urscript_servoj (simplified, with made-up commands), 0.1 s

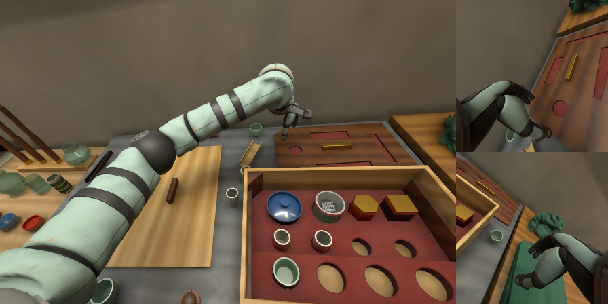R joints 42 103 -13 119 103 -76 64, 520 -362 172, 0 -1 -100, 100 0 0, 46, tips 13 10 104, 18 69 105, 3 69 105. L joints 88 40 -49 76 78 -91 70, 705 103 101, -1 -1 -100, -99 13 1, 59, tips 13 -4 105, 18 -75 106, 3 -75 105. Torso joints 121. Base. Head 25 28. Camera 234 38 466, 62 38 -68, 41 -90 -13
right: servoj([0.7407, 1.7909, -0.2283, 2.0799, 1.7966, -1.3317, 1.1169])
right: rq_move(110)
right: set_thumb([0.013, 0.010, 0.104])
right: set_index([0.018, 0.069, 0.105])
right: set_middle([0.003, 0.069, 0.105])
left: servoj([1.5354, 0.7029, -0.8571, 1.3342, 1.3563, -1.5878, 1.2170])
left: rq_move(70)
left: set_thumb([0.013, -0.004, 0.105])
left: set_index([0.018, -0.075, 0.106])
left: set_middle([0.003, -0.075, 0.105])
set_torso([0.121])
set_base([0.000, 0.000, 0.0000])
set_head([0.4447, 0.4857])

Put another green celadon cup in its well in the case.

right: servoj([0.7415, 1.7901, -0.2290, 2.0796, 1.7964, -1.3332, 1.1172])
left: servoj([1.4888, 0.7443, -0.8026, 1.2050, 1.3793, -1.4385, 0.8967])
left: set_index([0.018, -0.076, 0.105])
